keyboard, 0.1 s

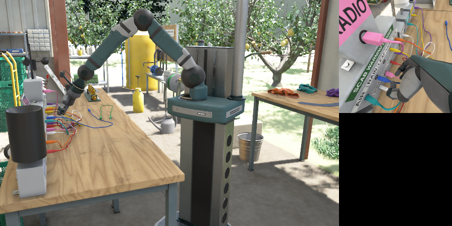R -517 368 1355, -38 68 -62, -35 51 78, 11, tips 18 29 107, 17 65 108, 6 44 74. Base. Camera 482, 0 25 97, 100 -1 0

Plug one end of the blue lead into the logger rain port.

> a3 s1 k1 e2
